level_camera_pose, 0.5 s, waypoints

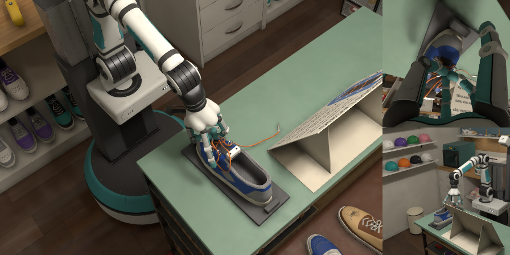R -22 1010 680, 24 97 -8, 92 -21 32, 2, tips 0 -7 132, 94 -30 143, 5 5 131, -7 9 135, -93 -30 143. Base. Camera 1114, -7 81 58, 100 8 0
R494753420524597492592479532002t500500500i500500500m500500500r500500500l500500500 B500500500

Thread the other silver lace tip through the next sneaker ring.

R494753420524597492592479532000t500502498m499500499r505496496
